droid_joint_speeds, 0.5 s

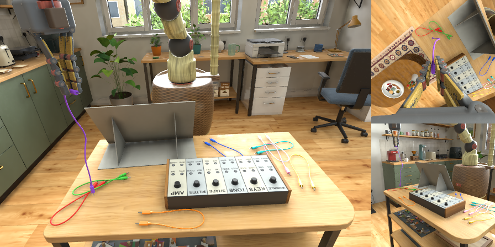R joints 22 37 6 55 0 81 -79, 716 -278 426, -1 0 -100, -84 54 0, 10. Torso joints 246. Base. Camera 1210 -8 576, -88 1 -48, 3 100 -4

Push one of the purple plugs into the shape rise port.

[0.00, 0.00, 0.00, 0.00, 0.00, 0.00, 0.00, 0.95, 0.000, 0.000, 0.000, 0.000]
